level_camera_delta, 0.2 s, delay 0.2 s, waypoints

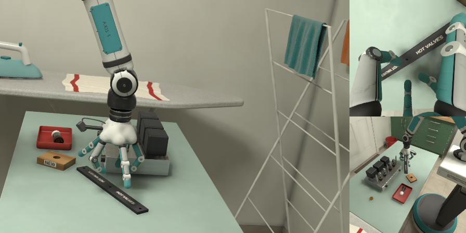R -90 547 1268, 0 100 0, 76 0 65, 50, tips 0 -34 134, 112 -36 130, 19 27 134, -19 27 134, -113 -36 129. Camera 603, 4 28 96, 99 -14 0

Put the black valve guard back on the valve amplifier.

R499533500500500500501t500500500i502499498m500500500r500500500l501500501
